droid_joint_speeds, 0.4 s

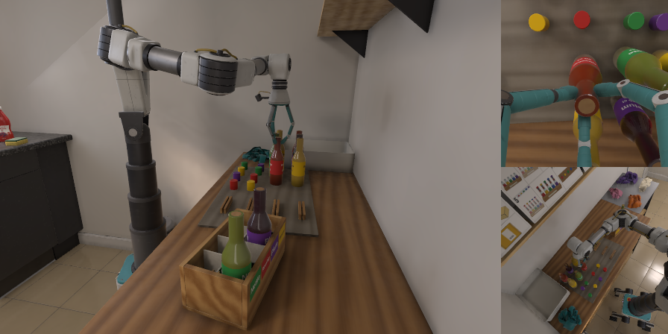R joints 74 39 -75 106 79 -97 25, 576 -151 194, 0 0 -100, 77 63 1, 20, tips 0 -15 198, 16 9 199, -15 8 199. Torso joints 486. Base. Camera 301 -1200 427, 15 94 -30, 99 -15 1

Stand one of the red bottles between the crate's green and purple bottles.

[0.08, 0.11, 0.05, 0.11, 0.12, -0.08, 0.01, 0.88, 0.000, 0.000, 0.000, 0.000, 0.000, 0.000, 0.000, 0.000, 0.000, 0.001, 0.000, 0.000, 0.000]
